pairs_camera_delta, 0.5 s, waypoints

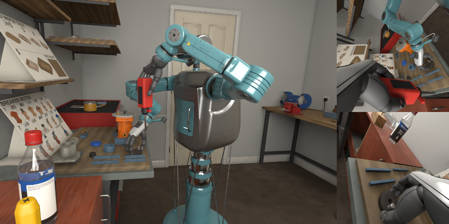R -148 180 944, -4 98 19, -69 11 -72, 45, tips 16 20 124, 21 81 125, 4 79 124. L -84 -75 730, -32 95 -5, 62 17 -77, 36, tips 16 -21 125, 21 -72 126, 5 -72 126. Base. Camera 392, 3 -98 -19

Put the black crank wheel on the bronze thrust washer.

R: position x=-3 y=-42 z=-2 rotation rx=-0.2 ry=+0.8 rz=+0.2 grip=-15 thumb thumb_x=+0 thumb_y=+7 thumb_z=-1 index index_x=+0 index_y=-9 index_z=-1 middle middle_x=+0 middle_y=-5 middle_z=+0 | L: position x=+0 y=-1 z=+0 grip=-15 thumb thumb_x=+2 thumb_y=-27 thumb_z=-7 index index_x=-1 index_y=+19 index_z=-6 middle middle_x=+0 middle_y=+8 middle_z=-2 | base forward=+0 left=+0 turn_left=+0.0
